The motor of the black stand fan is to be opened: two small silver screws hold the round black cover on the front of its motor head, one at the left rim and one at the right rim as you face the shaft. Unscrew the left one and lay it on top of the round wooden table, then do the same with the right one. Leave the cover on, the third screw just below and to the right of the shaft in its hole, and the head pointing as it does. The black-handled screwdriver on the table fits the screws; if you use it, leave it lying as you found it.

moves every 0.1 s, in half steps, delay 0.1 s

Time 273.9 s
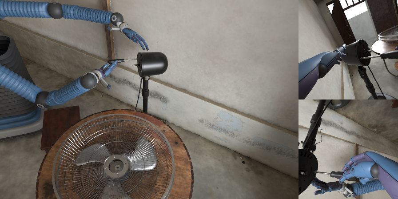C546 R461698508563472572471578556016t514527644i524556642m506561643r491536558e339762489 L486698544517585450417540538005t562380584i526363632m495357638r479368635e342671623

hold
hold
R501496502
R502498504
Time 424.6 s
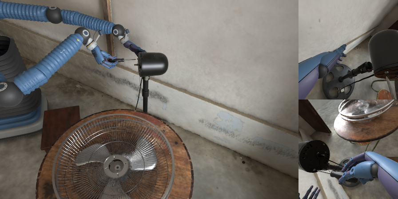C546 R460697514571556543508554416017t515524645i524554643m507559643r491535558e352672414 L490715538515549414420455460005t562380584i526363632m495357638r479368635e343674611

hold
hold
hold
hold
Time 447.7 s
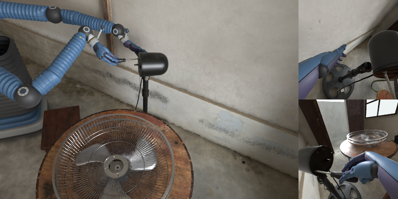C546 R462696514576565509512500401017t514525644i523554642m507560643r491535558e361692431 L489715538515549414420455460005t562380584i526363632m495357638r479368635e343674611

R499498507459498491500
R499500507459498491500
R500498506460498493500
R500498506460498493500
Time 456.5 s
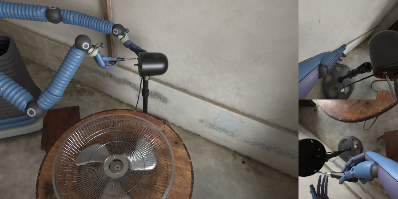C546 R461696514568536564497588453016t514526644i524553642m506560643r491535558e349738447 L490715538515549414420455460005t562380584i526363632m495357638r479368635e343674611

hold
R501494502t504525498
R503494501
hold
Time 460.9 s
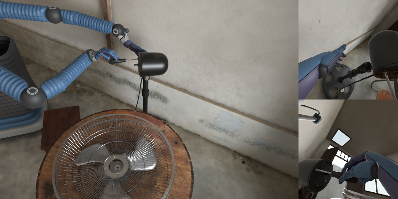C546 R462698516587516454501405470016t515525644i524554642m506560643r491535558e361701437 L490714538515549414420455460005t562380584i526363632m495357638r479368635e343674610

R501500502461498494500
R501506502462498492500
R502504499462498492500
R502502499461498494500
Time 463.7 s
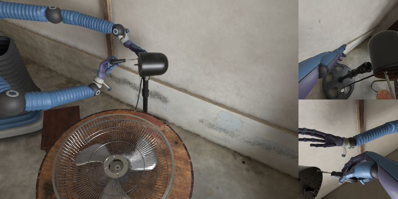C546 R462702515578437498475465590016t515525644i524553642m506560642r491535558e350686414 L490715538515549414420455460005t562380584i526363632m495357638r479368635e343674611

R499508498475502487500
R498498496475502493500
R497492499475504497500
R499492498475504497500
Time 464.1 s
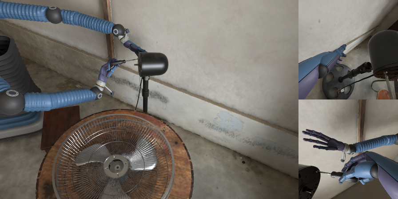C546 R462705514572431508474484595016t515525644i524553642m506560642r491535558e350685413 L490715538515549414420455460005t562380584i526363632m495357638r479368635e343674611

R501496497474502495500
R499496498477502497500
R499494498486502497500
hold
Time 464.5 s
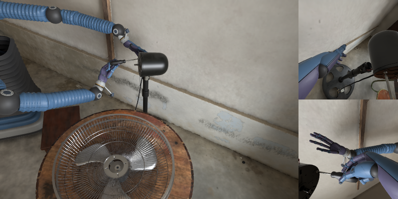C546 R463705515570431519476502597016t515525644i524553642m506560642r491535558e347681410 L490715538515549414420455460005t562380584i526363632m495357638r479368635e343674611

hold
Rt500525498
hold
hold
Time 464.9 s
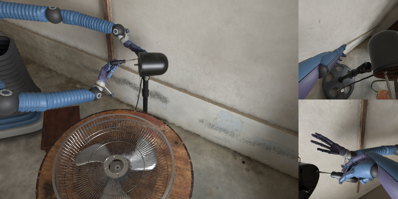C546 R463705514570431520476504597016t515525644i524553642m506560642r491535558e347680409 L490715538515549414420455460005t562380584i526363632m495357638r479368635e343674610

R498490501499500503500
R496480502498500510500
R497474503497502514500
R497472503497502514500
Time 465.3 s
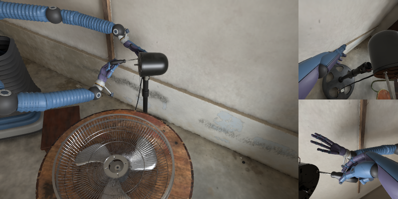C546 R463703514572433521476504597016t514525644i524553642m506560642r491535558e346679408 L490715538515549414420455460005t562380584i526363632m495357638r479368635e343674611

R500474500497500514500
R500474500497500514500
R501478502507500512500
R500486506523502510500
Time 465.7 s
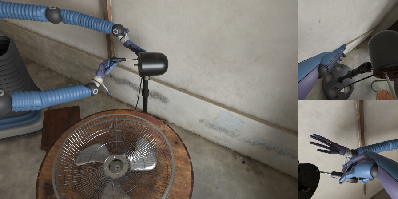C546 R462699515578442521476503597016t514525644i524553642m506560642r491535558e343676404 L490715538515549414420455460005t562380584i526363632m495357638r479368635e343674610

R501496508535502507500
R500496506540502507500
R500494506540502507500 L492494501
R499492507540504507500
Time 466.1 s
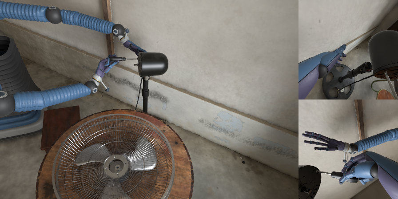C546 R462698515582444509477481595016t513525644i524553642m506560642r491535558e345680407 L490715538515549414420455460005t562380584i526363632m495357638r479368635e343674610

R499496507539504506500
R500496506541502505500
R500494504542502507500
R499492507540504507500
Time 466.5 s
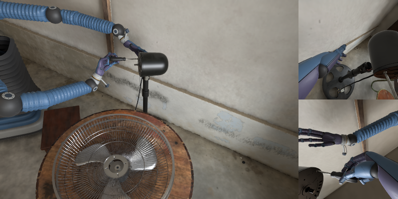C546 R462698515585447492479453586016t513525644i524553642m506560642r491535558e348687412 L489715538515549414420455460005t562380584i526363632m495357638r479368635e343674611

R499492507540504507500
R499492507540504507500
R500494504542502507500
R499492503542502507500t503526498
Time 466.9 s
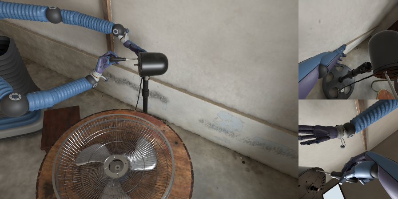C546 R462698516587457476484430569016t514525644i524553642m506560642r491535558e351693417 L490715538515549414420455460005t562380584i526363632m495357638r479368635e343674611

R500492504540504507500
R500492504539504506500
R500494506539504506500
R500492504540504507500
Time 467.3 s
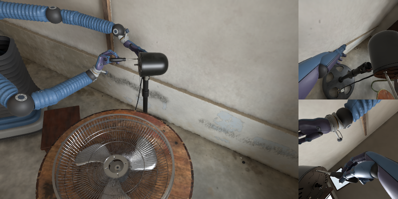C546 R462697515589470465489412546016t514525644i524553642m506560643r491535558e353699422 L489715538515549414420455460005t562380584i526363632m495357638r479368635e343674611

R499490503540502507500
R501490502542502507500
R501492502542502507500
R500490504540504507500
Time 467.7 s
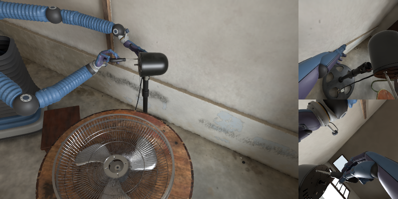C546 R462697515589486457494402519016t514525644i524553642m506560642r491535558e355705428 L490715538515549414420455460005t562380584i526363632m495357638r479368635e343674611

R501492502540504507500
R500490500540502507500
R500490500540502507500
R501490502540504507500
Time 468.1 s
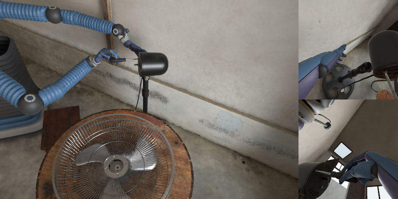C546 R462697516589504454499401490016t514525644i524553642m506560643r491535558e357710433 L490715538515549414420455460005t562380584i526363632m495357638r479368635e343674610

R501490502540504507500
R501492497540502507500
R500496500532502504500
R500496500516502502500
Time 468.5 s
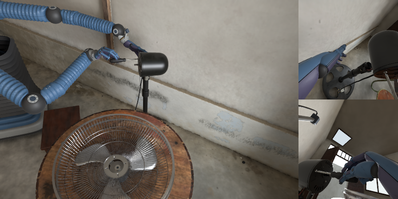C546 R462697516588522457504408462016t514525644i524553642m506560643r491535558e357715438 L490715538515549414420455460005t562380584i526363632m495357638r479368635e343674610

hold
hold
hold
R500496500510502502500
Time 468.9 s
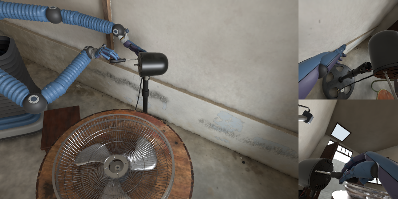C546 R462697516587525458504411455016t514525644i524553642m506560643r491535558e358716440 L490715538515549414420455460005t562380584i526363632m495357638r479368635e343674610

R500492500524502505500
R500494500535502505500
R501494497539502506500
R500492496540502507500t504526498m500483491
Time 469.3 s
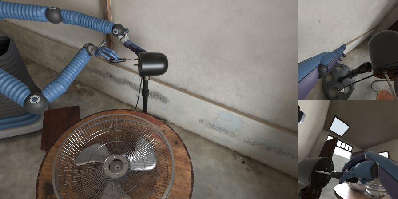C546 R462697516586534462506418442016t514525644i524553642m506560643r491535558e358718442 L490715538515549414420455460005t562380584i526363632m495357638r479368635e343674610

R501492497540502507500
R501494497540502507500
R501494497540502507500
R501494497538502508500
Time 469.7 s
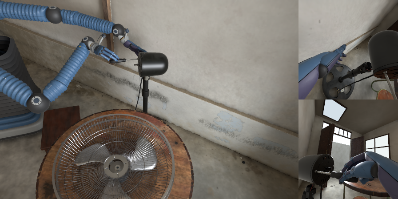C546 R462696515584547473509439421016t514525644i524553642m507560642r491535558e357723447 L489715538515549414420455460005t562380584i526363632m495357638r479368635e343674610

R502492495538502508500
R501494497540504507500
R501496497540504507500
R501496497540502507500
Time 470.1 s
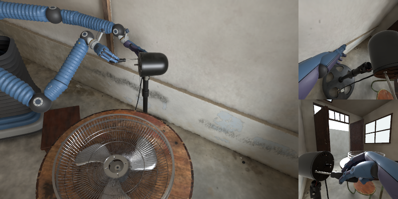C546 R462696515581557487510464407016t514525644i524553642m507560642r491535558e357728452 L489715538515549414420455460005t562380584i526363632m495357638r479368635e343674610

R502496495540502507500
R500498496540502507500
R500498496540502507500
R500500496540502507500
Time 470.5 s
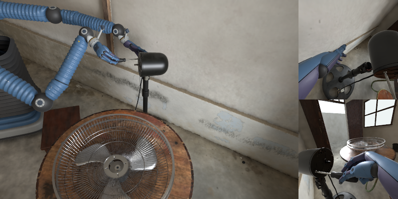C546 R462696515578563504510493401016t514525644i524553642m507560642r491535558e356734458 L489715538515549414420455460005t562380584i526363632m495357638r479368635e343674610

R502498495540502507500
R503496497538502508500
R500498496538502508500
R500500496540502507500
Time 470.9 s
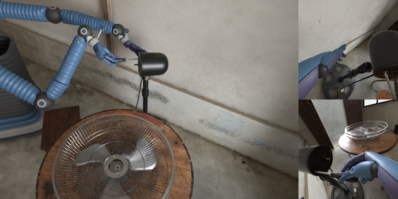C546 R462696515575563521509522403016t514525644i524553642m507560642r491535558e355739465 L489715538515549414420455460005t562380584i526363632m495357638r479368635e343674610

R501502497540502507500
R501500497540502507500t504526499i497490496m499483492
R501500497540502507500
R501502497540502507500
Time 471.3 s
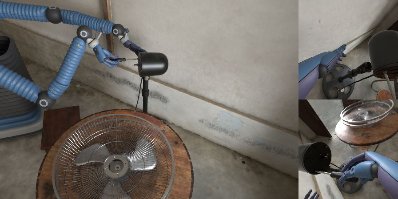C546 R462696514572558538506549413016t515525644i524553642m507560642r491535558e353744474 L489715538515549414420455460005t562380584i526363632m495357638r479368635e343674610

R501502497538502508500
R501502497538502508500
R501502497540502507500
R499502498540502507500
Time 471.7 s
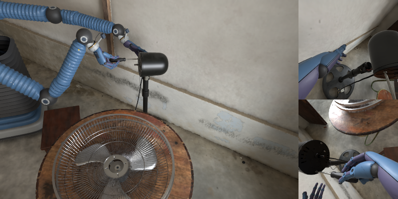C546 R462696514570549553502572431016t514525645i523553642m507560642r491535558e352748483 L489715538515549414420455460005t562380584i526363632m495357638r479368635e343674610

R499502498540502507500
R500502500531502507500
R501500502
hold
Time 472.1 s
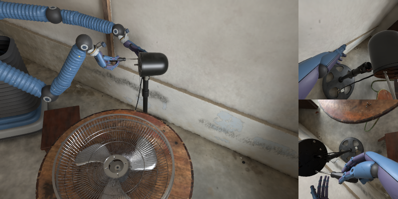C546 R462697514568536563498588453016t515525645i523553642m507560642r491535558e350751493 L490715538515549414420455460005t562380584i526363632m495357638r479368635e343674610

hold
hold
R499500503497500499500
R500496504484500498500
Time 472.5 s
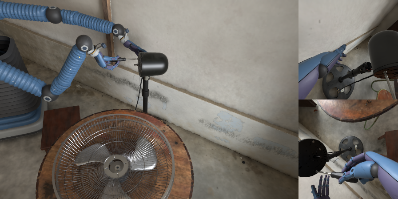C546 R463697514568536564497589454016t515525645i523553642m507560642r491535558e350751493 L489715538515549414420455460005t562380584i526363632m495357638r479368635e343674610

R500494504470498495500
R500490506461498494500
R499494507458498493500
R499494507460498493500
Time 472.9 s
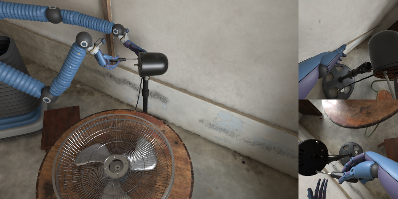C546 R463696514569544557500579438016t514525645i523553642m507560642r491535558e351749488 L489715538515549414420455460005t562380584i526363632m495357638r479368635e343674610

R499496507460498493500
R499494509460500493500t505526497i498491496
R499494509458500493500
R499494507458498493500
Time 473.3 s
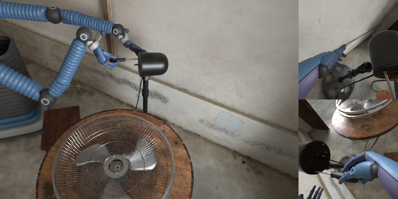C546 R462696514571555543504558419016t515525645i523553642m507560642r491535558e353747479 L490715538515549414420455460005t562380584i526363632m495357638r479368635e343674610

R498496505460498493500
R499498507460498493500
R499498507460498493500
R499496507458498493500
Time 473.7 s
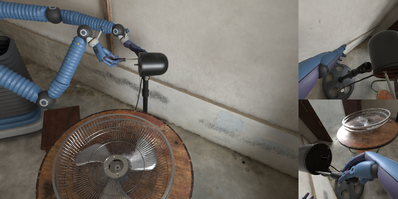C546 R462696515574562527508532405016t516525644i523553642m507560642r491535558e354743472 L490715538515549414420455460005t562380584i526363632m495357638r479368635e343674610

R499496507458498493500
R499498509460500493500
R499500509460500493500
R500500504460498493500
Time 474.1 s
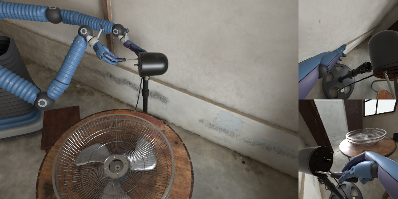C546 R462696515577563509510502401016t516525644i523553642m507560642r491535558e355739465 L489715538515549414420455460005t562380584i526363632m495357638r479368635e343674610

R500500504460498493500
R500500506458498493500t503526498i499491497
R499500507458498493500
R499500507460500493500
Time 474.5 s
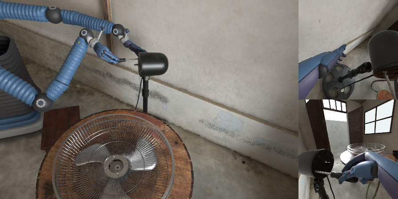C546 R462696515580560492511473404016t515525644i523553642m507560642r491535558e355736459 L489715538515549414420455460005t562380584i526363632m495357638r479368635e343674610

R499502509460500493500
R500502506460498493500
R500500504458498493500
R500500504458498493500
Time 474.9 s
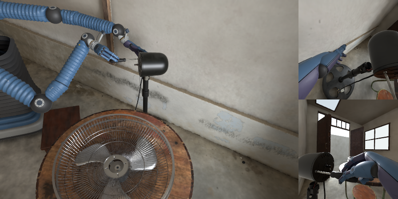C546 R462696516583551477510447416016t515525644i524553642m507560642r491535558e355733454 L489715538515549414420455460005t562380584i526363632m495357638r479368635e343674610

R500502504460498493500
R500502504460498493500
R501502502460498493500
R499502503460498493500
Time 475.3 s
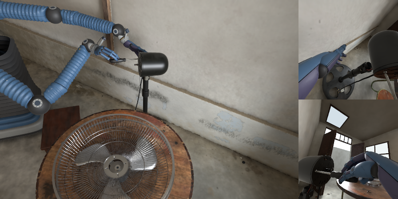C546 R462696516585539465508424435016t515525644i524553642m507560643r491535558e355730448 L489715538515549414420455460005t562380584i526363632m495357638r479368635e343674610

R499506503459498491500
R501504502458498492500
R501502502458498493500
R501504502460500493500
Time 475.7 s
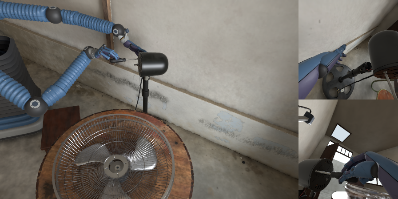C546 R462697516588522457504408460016t516525644i524553642m507560642r491535558e354727442 L490715538515549414420455460005t562380584i526363632m495357638r479368635e343674610

R500504504460500493500
R500504500460498493500
R500502500460498493500
R502502499458498493500
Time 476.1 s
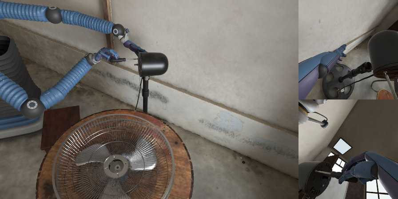C546 R462697516589505454499401487016t516525644i524553642m507560642r491535558e352724437 L490715538515549414420455460005t562380584i526363632m495357638r479368635e343674610

R500504500458498492500
R501506497459498491500
R501504497460498493500
R501502497458498493500
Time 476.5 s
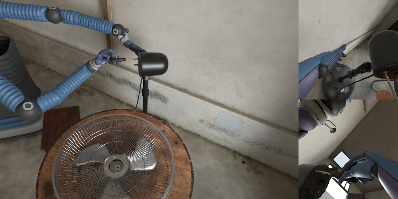C546 R462697516589487456494402517016t516525644i524553642m507560642r491535558e350720430 L490715538515549414420455460005t562380584i526363632m495357638r479368635e343674610

R501500497458498493500
R500502496460498493500
R500502496460498493500t501526498i498492497
R500502496458498493500
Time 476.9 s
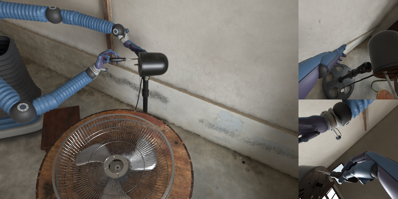C546 R462697516588471463489411544016t516525644i524553642m507560643r491535558e348716423 L489715538515549414420455460005t562380584i526363632m495357638r479368635e343674610

R501500497458498493500
R502498495460498493500
R500500496460498493500
R501500493458498493500
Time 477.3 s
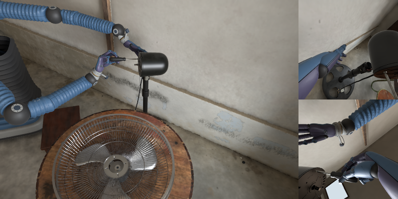C546 R462698516587458475484428567016t515525644i524553642m507560643r491535558e345710417 L489715538515549414420455460005t562380584i526363632m495357638r479368635e343674611

R500500496458498493500
R501500493459498491500
R500500496460498493500
R502496495458498493500
